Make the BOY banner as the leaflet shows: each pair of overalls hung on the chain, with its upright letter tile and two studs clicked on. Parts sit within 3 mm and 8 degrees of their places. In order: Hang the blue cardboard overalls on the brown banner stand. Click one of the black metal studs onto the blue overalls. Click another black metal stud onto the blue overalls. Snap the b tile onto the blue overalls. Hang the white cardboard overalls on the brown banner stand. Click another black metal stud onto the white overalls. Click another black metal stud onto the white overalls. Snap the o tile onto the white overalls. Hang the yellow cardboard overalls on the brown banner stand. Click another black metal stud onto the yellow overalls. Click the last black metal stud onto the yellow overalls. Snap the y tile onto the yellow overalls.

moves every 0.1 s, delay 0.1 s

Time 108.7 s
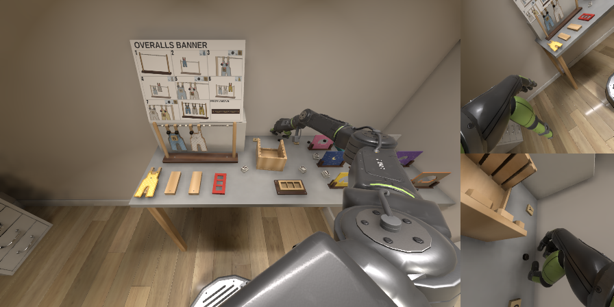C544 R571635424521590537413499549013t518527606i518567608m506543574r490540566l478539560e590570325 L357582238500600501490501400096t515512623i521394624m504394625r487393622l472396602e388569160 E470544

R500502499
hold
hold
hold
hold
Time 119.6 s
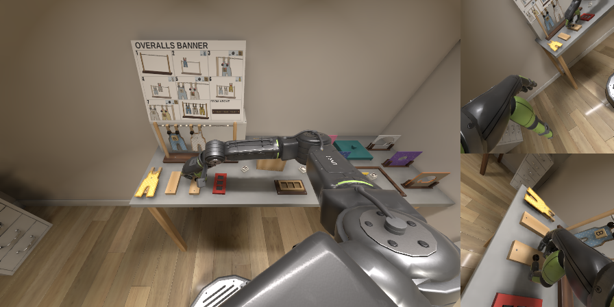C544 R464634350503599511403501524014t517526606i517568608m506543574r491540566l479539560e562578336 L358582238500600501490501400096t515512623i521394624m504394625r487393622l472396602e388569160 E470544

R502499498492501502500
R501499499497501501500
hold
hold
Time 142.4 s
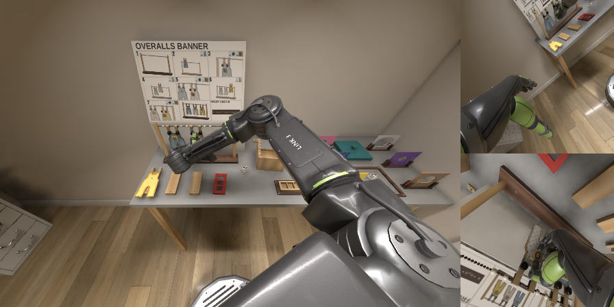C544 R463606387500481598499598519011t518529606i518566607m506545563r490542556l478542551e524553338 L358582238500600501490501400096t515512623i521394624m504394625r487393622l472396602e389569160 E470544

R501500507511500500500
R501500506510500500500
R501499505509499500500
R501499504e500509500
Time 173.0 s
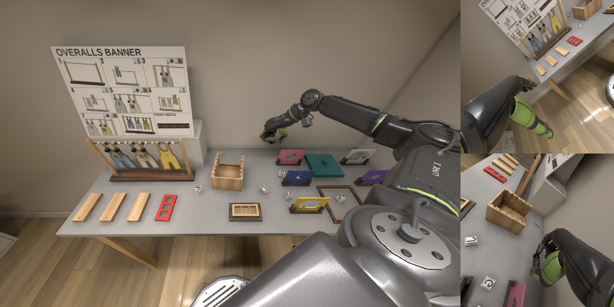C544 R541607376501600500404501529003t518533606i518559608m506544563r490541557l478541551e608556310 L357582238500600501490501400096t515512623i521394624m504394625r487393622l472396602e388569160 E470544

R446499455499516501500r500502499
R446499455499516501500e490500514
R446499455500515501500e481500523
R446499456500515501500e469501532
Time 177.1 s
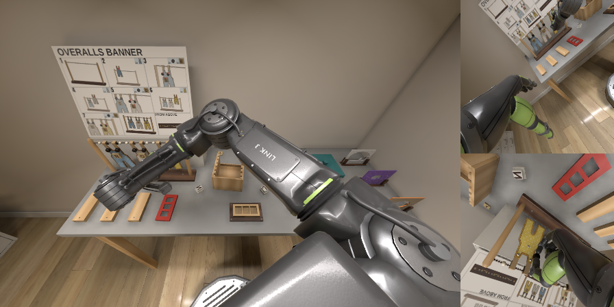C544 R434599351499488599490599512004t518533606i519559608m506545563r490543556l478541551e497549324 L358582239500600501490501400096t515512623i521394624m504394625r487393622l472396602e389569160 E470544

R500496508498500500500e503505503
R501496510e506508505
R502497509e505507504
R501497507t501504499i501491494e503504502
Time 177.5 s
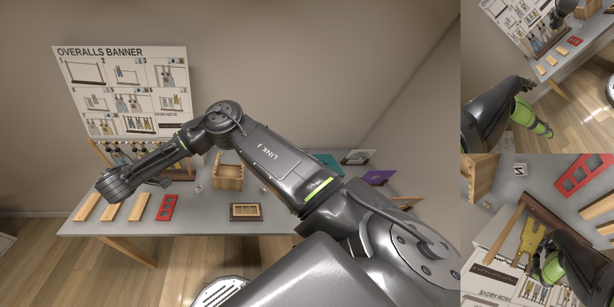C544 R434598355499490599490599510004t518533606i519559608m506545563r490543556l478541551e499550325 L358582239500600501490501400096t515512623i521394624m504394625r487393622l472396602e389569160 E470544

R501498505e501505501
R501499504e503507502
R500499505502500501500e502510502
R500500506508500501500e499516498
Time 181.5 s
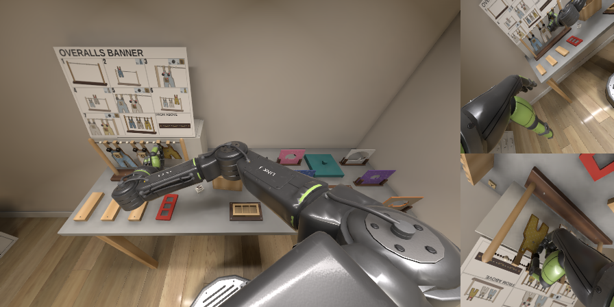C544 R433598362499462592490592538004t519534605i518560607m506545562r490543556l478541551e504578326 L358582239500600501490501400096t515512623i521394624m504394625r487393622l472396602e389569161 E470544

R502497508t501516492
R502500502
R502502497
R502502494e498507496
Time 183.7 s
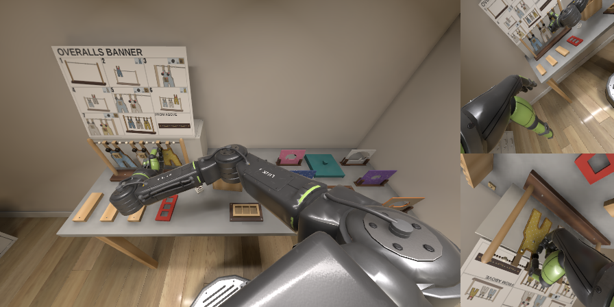C544 R433598359499461592490592538007t519530607i518560608m506545562r490543556l478541551e503580324 L358582238500600501490501400096t515512623i521394624m504394625r487393622l472396602e389569160 E470544

Rm500498507r500498506l501498505
Rm500500506r500499504
R502499498497500500500m500500505l500500502
R502497496491500500500r500500502l500500502
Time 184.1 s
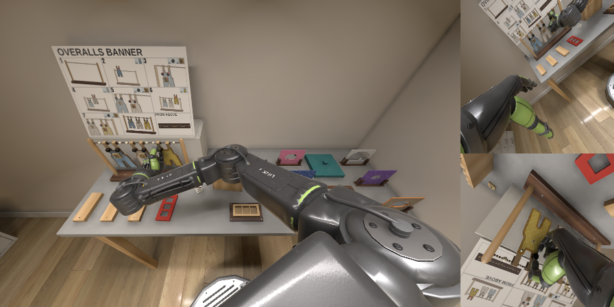C544 R433598359499461592490592538011t518528607i517565608m506543570r490541561l479539555e503580323 L358582238500600501490501400096t515512623i521394624m504394625r487393622l472396602e389569160 E470544

R501496495487500500500
R501495495486500500500r500500502
R502496494488500500500r500500502l501500502
R502497492491500500500r500500502
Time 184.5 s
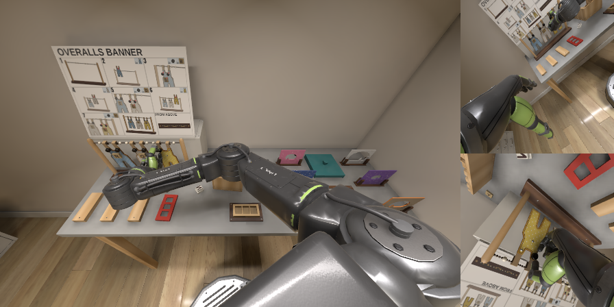C544 R433598357499480598490598520011t518528607i517566608m506543573r490540564l478539558e504579325 L358582238500600501490501400096t515512623i521394624m504394625r487393622l472396602e389569160 E470544

R502498490494500500500r500500502
R501499487l500500501
R501500484499501501500t499498500i500501500m500500501
R502500480499500502500e493495497
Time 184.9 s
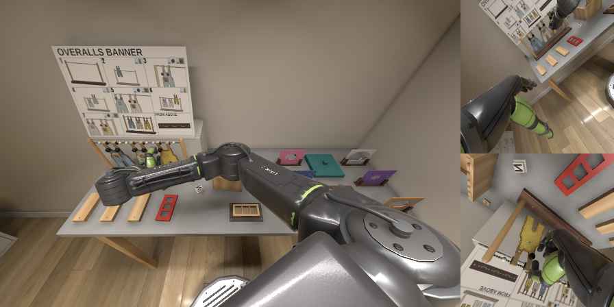C544 R433598353499488599490599512011t518528606i517566608m506543573r490540566l479539559e504579324 L358582238500600501490501400096t515512623i521394624m504394625r487393622l472396602e389569160 E470544

R513500477496499506500e505496505
R532502476492499512500
R549505483488499519500
R560505495485500523500
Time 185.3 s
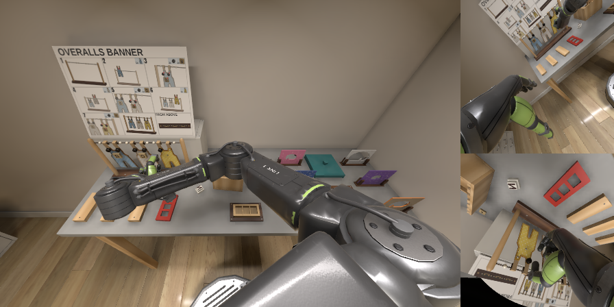C544 R440599343499494600480598506013t517526606i517567608m506543574r490540566l479539560e509580327 L358583239500600501490501400096t515512623i521394624m504394625r487393622l472396602e389569160 E470544

R566505505483502526500
R565505511483503528500
R562505515482505529500
R560504517482508528500e597507485
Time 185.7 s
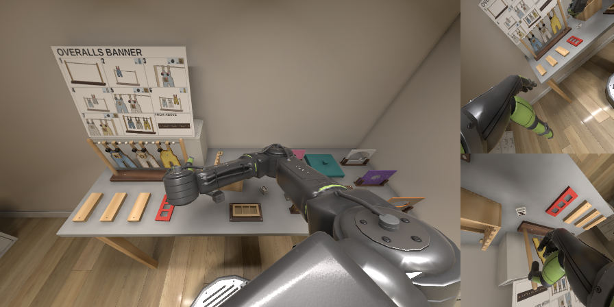C544 R469603345497521598440578481013t517526607i517567608m506543574r490540566l479539560e553590332 L358582238500600501490501400096t515512623i521394624m504394625r487393622l472396602e389569160 E470544

R559502518482510528500
R557502519482512528500
R555502521481515527500
R555503523481517526500
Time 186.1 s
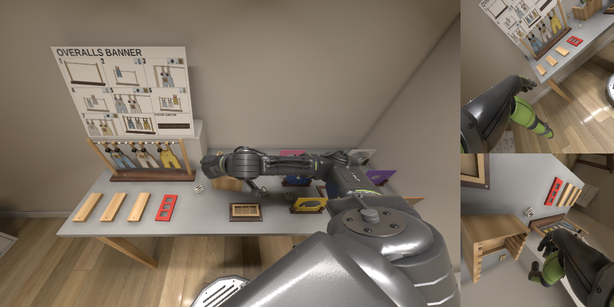C544 R491606352498544590413543477013t517526607i517567608m506543574r490540566l479539560e585586323 L358582238500600501490501400096t515512623i521394624m504394625r487393622l472396602e388569160 E470544

R554502524482519525500
R553502524482521524500
R553502525481522522500
R553503526481524520500
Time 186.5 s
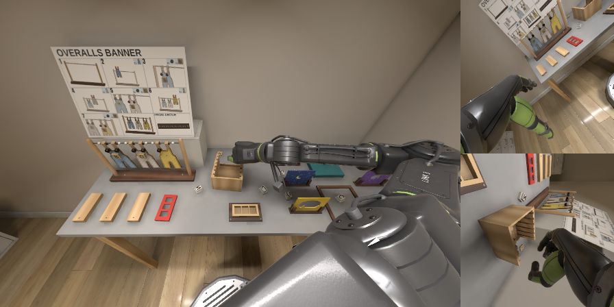C544 R515608362501567575400502499013t517526607i517567608m506543574r490540566l479539560e610561307 L357582238500600501490501400096t515512623i521394624m504394625r487393622l472396602e388569160 E470544

R553503526481526517500
R554503527481527515500
R556503528482528513500
R557504528482528510500e498480495
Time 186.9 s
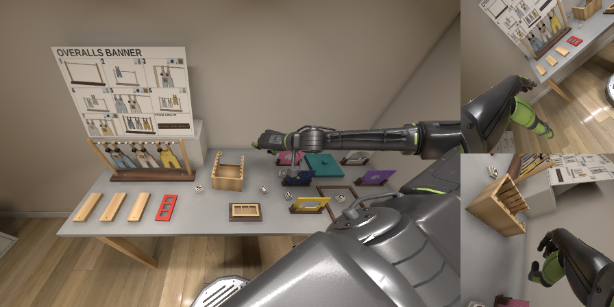C544 R539610372504586552410480539013t517526607i517567608m506543574r490540566l479539560e614540298 L357582238500600501490501400096t515512623i521394624m504394625r487393622l472396602e388569160 E470544

R555504526483527506500
R550503524486524504500
R548502524488522503500e489485509
R548502525488521501500e498505506
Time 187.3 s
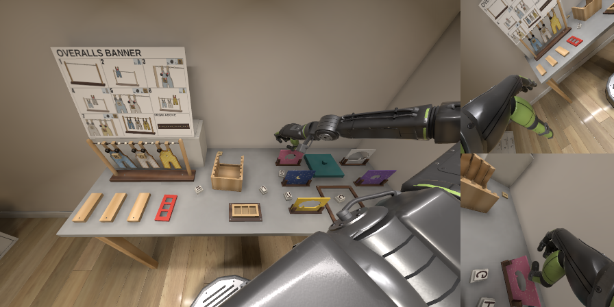C544 R563613382508596526435485575013t517526607i517567608m506543574r490540566l479539560e611530299 L357582238500600501490501400096t515512623i521394624m504394625r487393622l472396602e388569160 E470544

R547502523489518501500
R537502517492513501500
R524503511495509500500
R511502505497505499500
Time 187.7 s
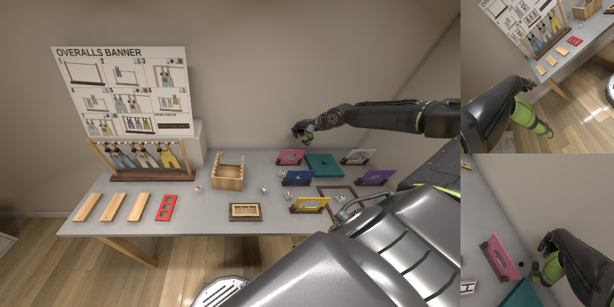C544 R583614391510599508458497591013t517526607i517567608m506543574r490540566l479539560e611535301 L357582238500600501490501400096t515512623i521394624m504394625r487393622l472396602e388569160 E470544

hold
hold
hold
R500499499
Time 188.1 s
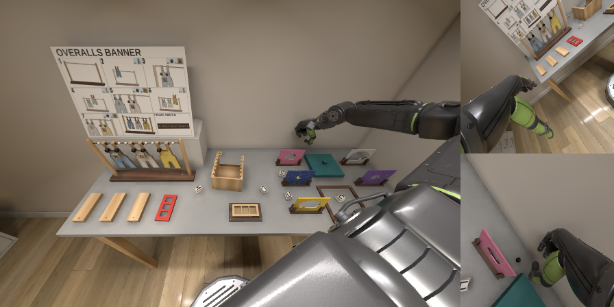C544 R586615392511599504462500592013t517526607i517567608m506543574r490540566l479539560e611537302 L357582238500600501490501400096t515512623i521394624m504394625r487393622l472396602e388569160 E470544

hold
R500503500
R500508501500500501500
R500518503499500503500
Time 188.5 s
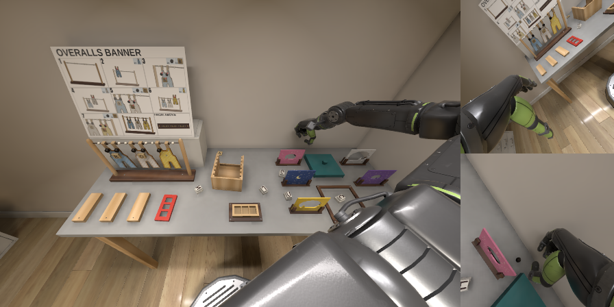C544 R586615392511599505462500592013t517526607i517567608m506543574r490540566l479539560e611537302 L357582238500600501490501400096t515512623i521394624m504394625r487393622l472396602e388569160 E470544

R501530505498499504500
R502537505498499505500
R502538506498500506500
R501533505498500505500
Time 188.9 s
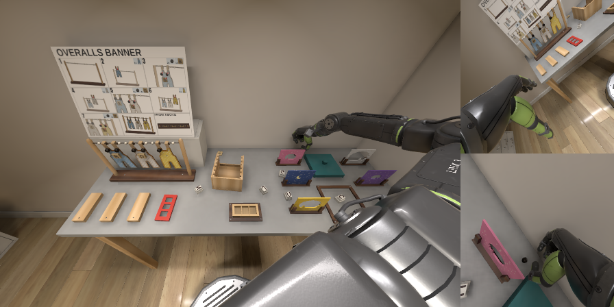C544 R586627394505600502461500592013t517526607i517567608m506543574r490540566l479539560e612550304 L357582238500600501490501400096t515512623i521394624m504394625r487393622l472396602e388569160 E470544

R500522503
R500511501500500501500
hold
hold
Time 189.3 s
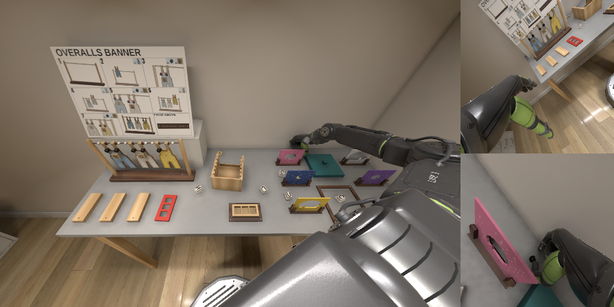C544 R586638395500600500461500592013t517526607i517567608m506543574r490540566l479539560e611563305 L357582238500600501490501400096t515512623i521394624m504394625r487393622l472396602e388569160 E470544

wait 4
R500499500
hold
hold
R499502500
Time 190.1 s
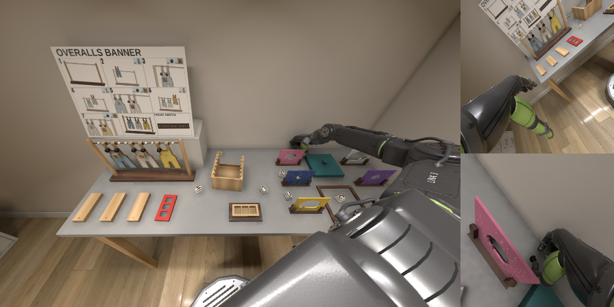C544 R586638395500600500461500592013t517526607i517567608m506543574r490540566l479539560e611563305 L357582238500600501490501400096t515512623i521394624m504394625r487393622l472396602e388569160 E470544

R499506499
R500508498
R500508498500501500500
R500506498
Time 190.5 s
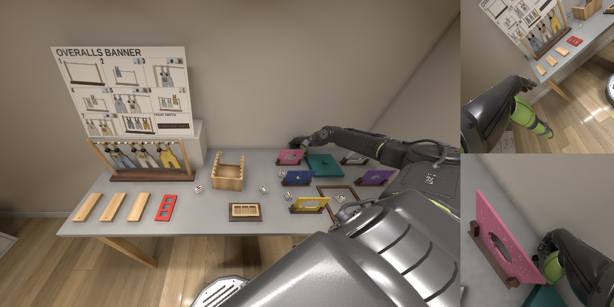C544 R586641395500600500461500592013t517526607i517567608m506543574r490540566l479539560e611564305 L357582238500600501490501400096t515512623i521394624m504394625r487393622l472396602e388569160 E470544

R500503499
R500501500
Ri500501500
hold
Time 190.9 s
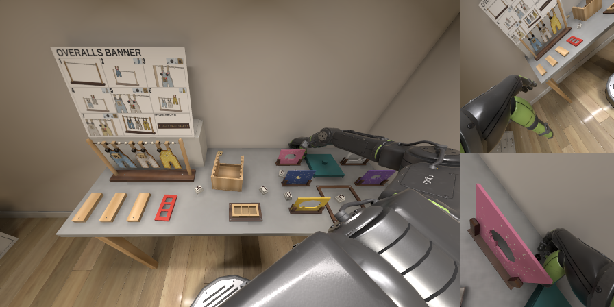C544 R586643395500600500462500592013t517526606i518567607m506543574r490540566l479539560e611565305 L357582238500600501490501400096t515512623i521394624m504394625r487393622l472396602e388569160 E470544

hold
R500499499
R500497499t500505500i500496501
hold
Ri500495500
Ri501494500
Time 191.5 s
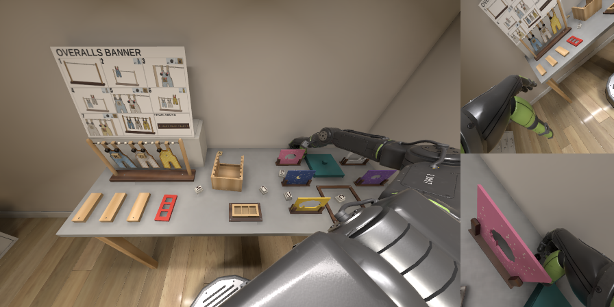C544 R586642395500600500462500592009t517530606i518564608m506543574r490540566l479539560e611565305 L357582238500600501490501400096t515512623i521394624m504394625r487393622l472396602e388569160 E470544

Rt501501500
Rt501502500i501495500
Rt500500499i500498499
Rt500502498i500497497m500500498r500500498l500501498
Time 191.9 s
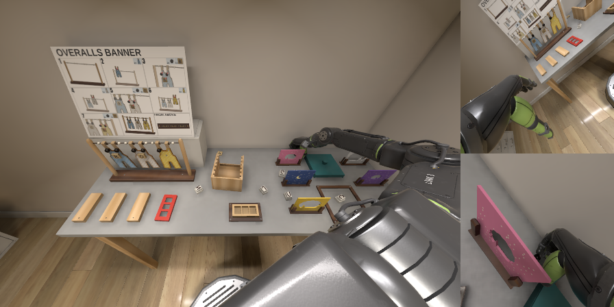C544 R586642395500600500462500592004t518532607i519559609m506543574r490540566l479539560e611565305 L357582238500600501490501400096t515512623i521394624m504394625r487393622l472396602e388569160 E470544

Rt500505497i501495496m500500497r500500497l501500497
Rm500500497r500500497l501500497
R500498500t500505498i501493497m500500497r500500497l501501497
R500490500t500505498m500500497r500500497l501500497
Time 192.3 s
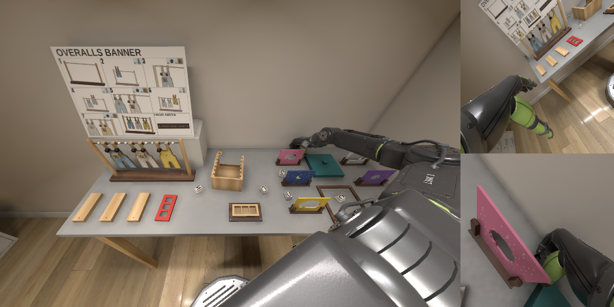C544 R586642395500600500462500592003t518533606i519559608m506543571r490540563l479539557e611564305 L357582238500600501490501400096t515512623i521394624m504394625r487393622l472396602e388569160 E470544

R501480499m500500497r500500497l500500498
R503466494500498500500m500500497r500500497l500500498
R506456489500495500500
R512458479499494499500m500500497r500501497l500501498
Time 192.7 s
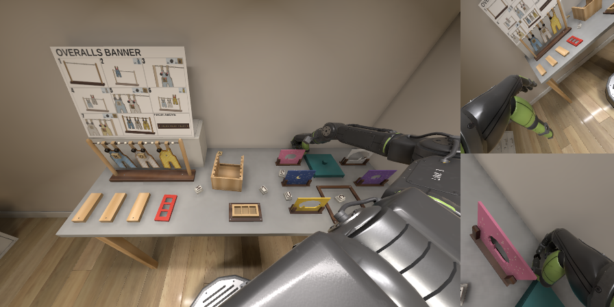C544 R587634394500600500461500592003t518533606i518559608m506543568r490540560l479539554e612556304 L357582238500600501490501400096t515512623i521394624m504394625r487393622l472396602e388569160 E470544

R518465469499493500500m500500497
R524471463500493501500
R529477455500491501500t500505497m500501498r499501499l500501499
R532481448499489500500
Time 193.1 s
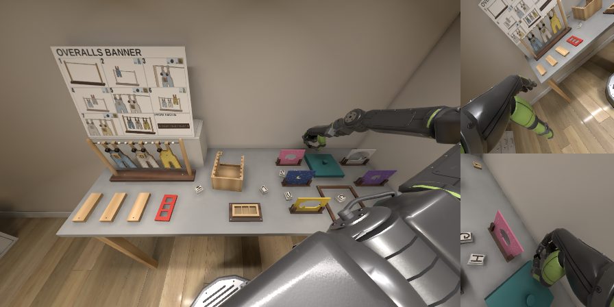C544 R594618382500600501451500587003t518533606i518559608m506543564r490541557l479540552e614534296 L357582238500600501490501400096t515512623i521394624m504394625r487393622l472396602e388569160 E470544

R532483447499489500500
R532483446499489501500i502492496m500501499r500501499e513500449
R531484445499489501500e513512444
R531486446499490500500e510518446
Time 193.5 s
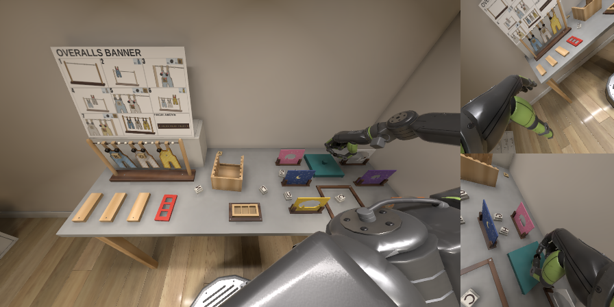C544 R610608356500600501437499577003t518533606i519559608m506545563r490542556l478541551e620530268 L357582238500600501490501400096t515512623i521394624m504394625r487393622l472396602e388569160 E470544

R530489449498492500500e505515454
R526494457498495500500e502514463
R517503473499497500500e501513478
R508509487
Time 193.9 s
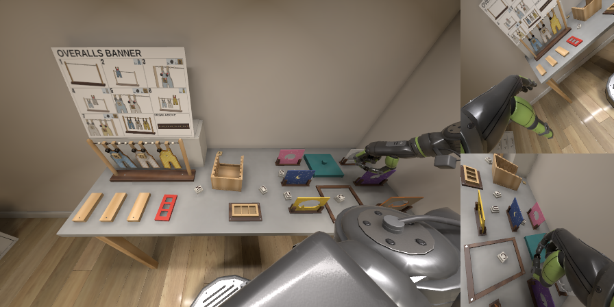C544 R621605337500600501430499571004t518533606i519559608m506545562r490543556l478541551e621536253 L357582239500600501490501400096t515512623i521394624m504394625r487393622l472396602e388569161 E470544

R503506496
R501502500
hold
hold
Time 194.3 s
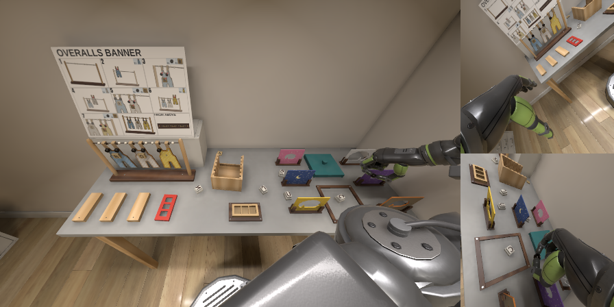C544 R623607333500600501429499570004t518533606i519559608m506545562r490543556l478541551e622538250 L357582239500600501490501400096t515512623i521394624m504394625r487393622l472396602e387569160 E470544

hold
hold
R499499502
hold
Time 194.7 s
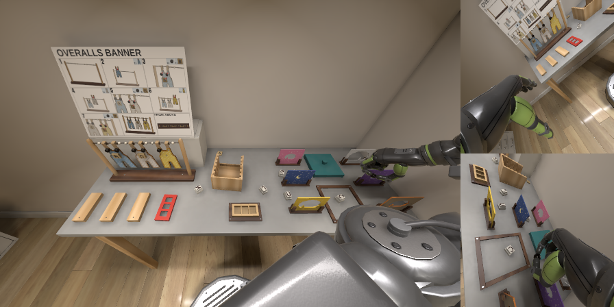C544 R623607333500600500429500570004t518533606i519559608m506545562r490543556l478541551e622538251 L357582238500600501490501400096t515512623i521394624m504394625r487393622l472396602e388569160 E470544

R499500502
hold
hold
R499499501
B499504497
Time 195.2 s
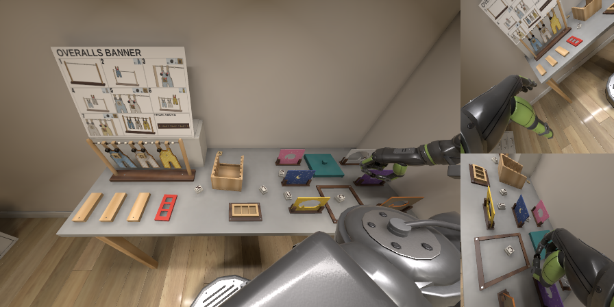C544 R623607334500600500429500570004t518533606i519559608m506545562r490543556l478541551e622538251 L357582238500600501490501400096t515512623i521394624m504394625r487393622l472396602e388569160 E470544

B496514490
B493527480
B491538472
B489547465
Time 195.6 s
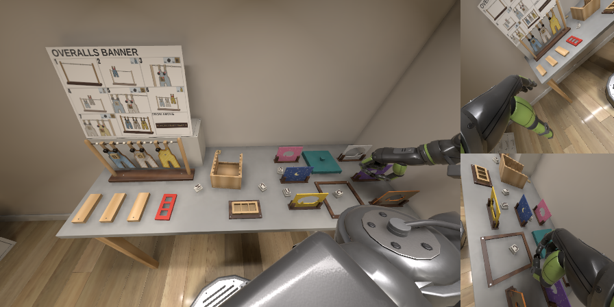C544 R622608333499600500429500570004t518533606i519559608m506545562r490543556l478541551e620537249 L357581238499600500490500401096t515512623i521394624m504394625r487393622l472396602e386569158 E470544

B487553461
B487555460
B487553461
B489546465
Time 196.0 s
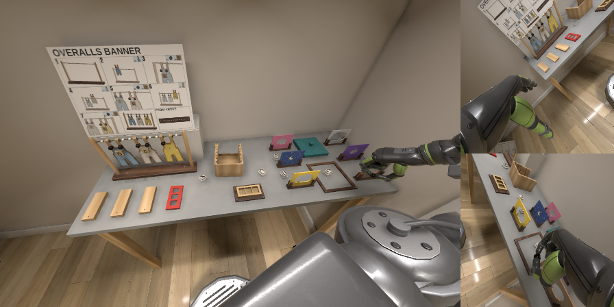C544 R623607334500600501429500570004t518533606i519559608m506545562r490543556l478541551e622537251 L357582238500600501490501400096t515512623i521394624m504394625r487393622l472396602e388569161 E470544

B491538472
B494527481
R503502504499500500500 B496514490
R503502503
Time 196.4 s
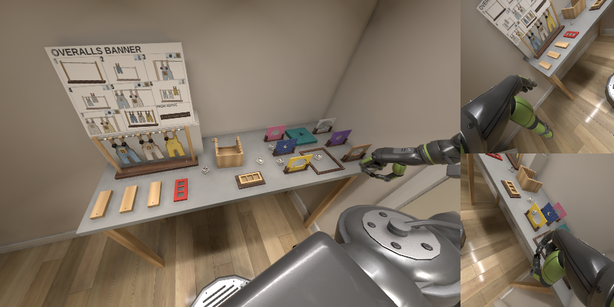C544 R624606335500600501429500570004t518533606i519559608m506545562r490543556l478541551e623538253 L358582239500600501490501401096t515512623i521394624m504394625r487393622l472396602e389568162 E470544

hold
hold
R498498499
hold
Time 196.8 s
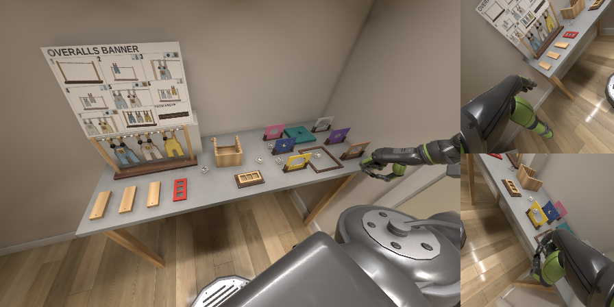C544 R623608334500600500429500570004t518533606i519559608m506545562r490543556l478541551e621538251 L357581239500600501490501401096t515512623i521394624m504394625r487393622l472396602e387568160 E470544

hold
hold
hold
R499500502
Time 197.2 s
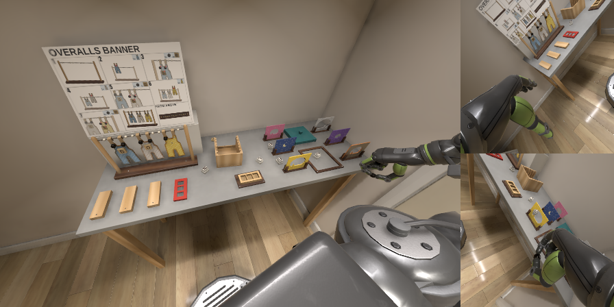C544 R623607334500600500429500570004t518533606i519559608m506545562r490543556l478541551e622537251 L357582239500600501490501400096t515512623i521394624m504394625r487393622l472396602e388569161 E470544

R490499502501498500500
R479497503504494501500
R463497505507490501500
R449497506509486501500
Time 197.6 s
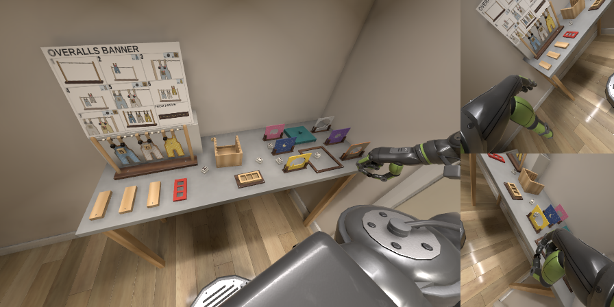C544 R617606335499600504425497566004t518533606i519559608m506545562r490543556l478541551e622538249 L357582238500600501490501400096t515512623i521394624m504394625r487393622l472396602e387569160 E470544

R440497507512481501500
R436497508515478501500e502512502
R435498508516477500500
R435498507518476498500
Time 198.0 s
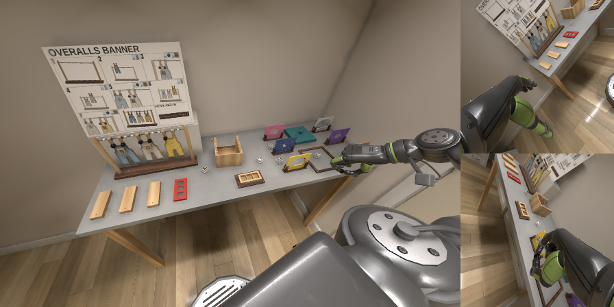C544 R594605338496598520411487543004t518533606i519559608m506545562r490543556l478541551e622542249 L357582238500600501490501400096t515512623i521394624m504394625r487393622l472396602e388569161 E470544

R436497507519476496500
R437497507520476495500
R438498507521475493500
R439498507521476491500
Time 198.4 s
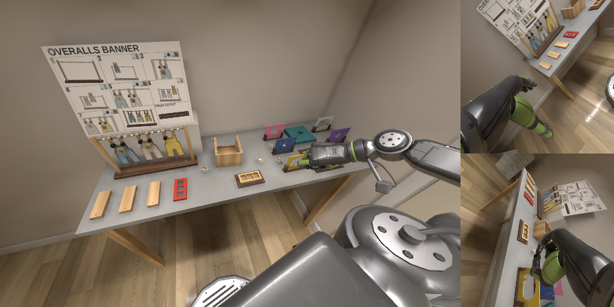C544 R562604342489587548401488499004t518533606i519559608m506545562r490543556l478541551e624548260 L357581238500600501490501400096t515512623i521394624m504394625r487393622l472396602e388568161 E470544

R440498507521477489500
R441499506522478487500t501505498
R446499505521481487500e490494553
R449499504520483488500
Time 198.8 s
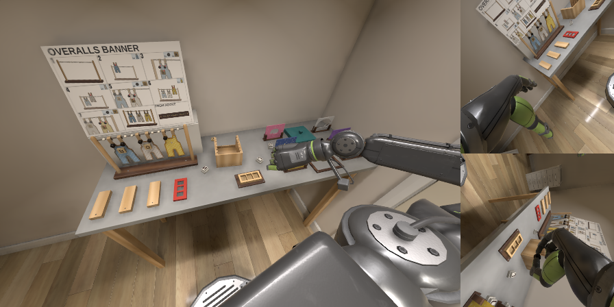C544 R538603346484573567406509468004t518533606i519559608m506545562r490543556l478541551e623546276 L357581238500600501490501400096t515512623i521394624m504394625r487393622l472396602e388568160 E470544

R449500505520484487500
R445500506522484484500
R441498508525485481500
R441498509526488481500
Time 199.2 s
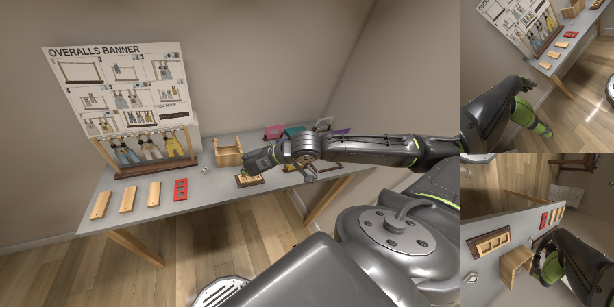C544 R514603348479553582422541453004t518533606i519558608m506545562r490543556l478541551e613554303 L357582238500600501490501400096t515512623i521394624m504394625r487393622l472396602e388569160 E470544

R439498509525490480500
R440498509524492480500
R439499508524493479500e408518541
R439499507523495479500e408508529
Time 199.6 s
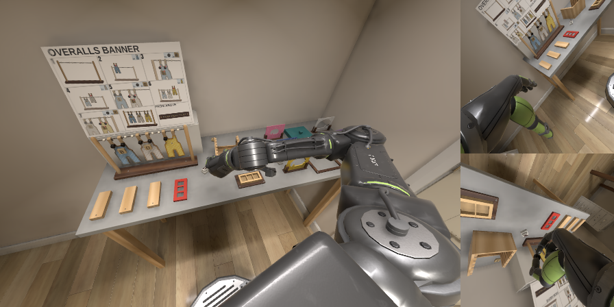C544 R487601352477527593447577465004t518533606i519558608m506545562r490543556l478541551e581569331 L358582238500600501490501400096t515512623i521394624m504394625r487393622l472396602e388569160 E470544

R438499508522497480500e408502516
R438499511521498481500e414497505
R444499518519499483500
R452500527517500485500
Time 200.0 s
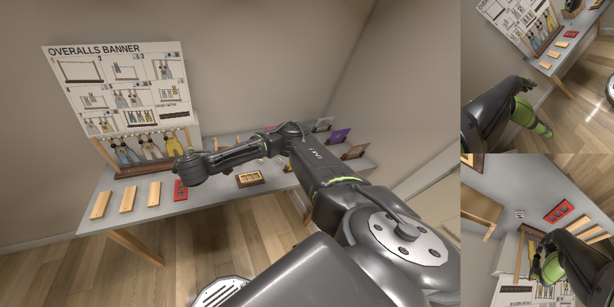C544 R455599357476499597478597495004t518533606i519558608m506545562r490543556l478541551e534570339 L358582238500600501490501400096t515512623i521394624m504394625r487393622l472396602e389569160 E470544

R467500529512500489500
R484500527506500493500
R497500520502500497500
R502500510
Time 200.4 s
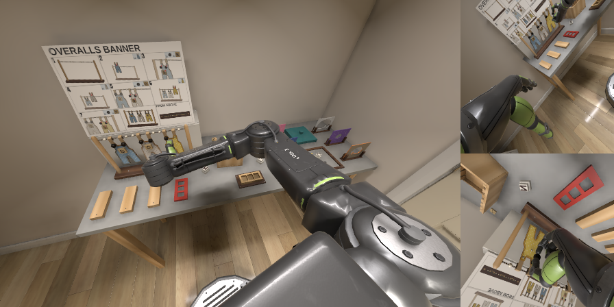C544 R442599367476488596491599510004t518533606i519558608m506545562r490543556l478541551e524569337 L358582238500600501490501400096t515512623i521394624m504394625r487393622l472396602e389569160 E470544

hold
hold
hold
hold
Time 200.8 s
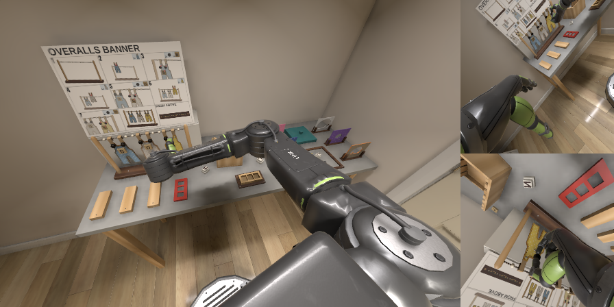C544 R442599369476488596491599510004t518533606i519558608m506545562r490543556l478541551e524569337 L358582238500600501490501400096t515512623i521394624m504394625r487393622l472396602e389569160 E470544

hold
R504499500
R504499499
hold
